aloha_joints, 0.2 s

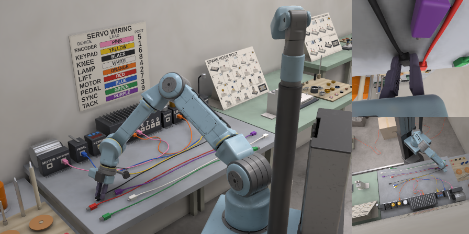R joints 32 57 41 100 -27 32 -74, 611 27 816, 12 40 -91, -96 27 0, 16. Torso joints 501. Base. Camera -150 1066 1705, 36 -84 -41, -93 -38 -3
[0.563, 0.999, 0.717, 1.747, -0.480, 0.561, -1.285, 0.22, 0.501, 0.000, 0.000, 0.000]

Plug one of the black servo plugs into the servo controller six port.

[0.576, 0.953, 0.731, 1.758, -0.461, 0.582, -1.268, 0.00, 0.501, 0.000, 0.000, 0.000]
